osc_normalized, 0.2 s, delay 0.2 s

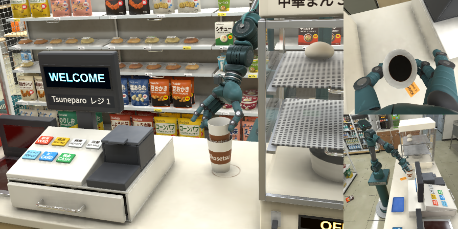R 486 -131 160, 61 -17 -77, -26 -96 1, 65, tips 0 -45 144, 35 78 145, 12 37 146, -12 39 146, -35 78 145. Camera 1770 197 701, -87 -33 -35, -33 94 -8

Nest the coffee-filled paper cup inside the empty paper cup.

[-0.003, 0.004, -0.029, 0.000, 0.000, 0.000, 0.20, 0.000, 0.000, 0.000, 0.000, 0.000, 0.000, 0.000, 0.000, 0.000, 0.000, 0.000, 0.000, 0.000, 0.000, 0.000]
